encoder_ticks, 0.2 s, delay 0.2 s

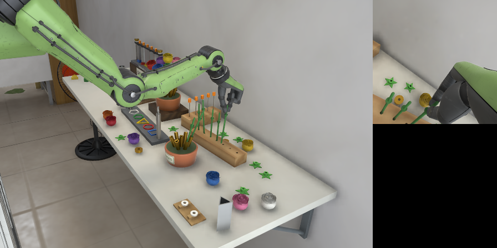R joints 38 -2 68 -71 -3, 680 -135 1025, -3 0 -100, 100 6 -3, 0, tips 15 37 124, 16 53 126, 7 44 63, -10 42 56. Torso joints 881. Base. Camera 18 -977 1492, 45 77 -45, 87 -50 2
2479,2028,2821,1245,2019,0,15,37,124,16,53,126,7,44,63,-10,42,56,881,0,0,2048

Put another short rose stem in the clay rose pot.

2487,2027,2839,1217,2019,0,16,49,120,18,42,122,7,44,63,-10,42,57,881,0,0,2048
